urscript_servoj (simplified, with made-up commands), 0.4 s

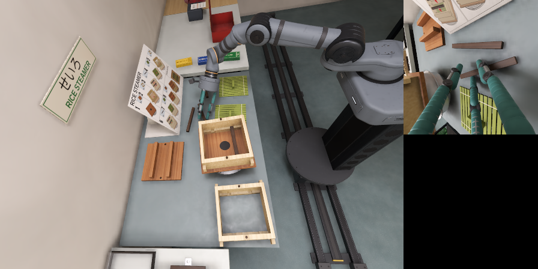R joints 7 12 77 57 37 64 73, 756 -8 25, 31 60 -74, 60 -73 -34, 42. Torso joints 721. Base. Camera 615 580 813, 15 -51 -85, -99 -3 -16
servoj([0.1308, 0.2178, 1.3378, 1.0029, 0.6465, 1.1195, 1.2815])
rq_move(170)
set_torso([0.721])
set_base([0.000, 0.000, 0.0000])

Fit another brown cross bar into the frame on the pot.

servoj([0.1303, 0.2159, 1.3468, 0.9961, 0.6505, 1.1162, 1.2797])
rq_move(213)
set_base([0.000, 0.000, 0.0001])
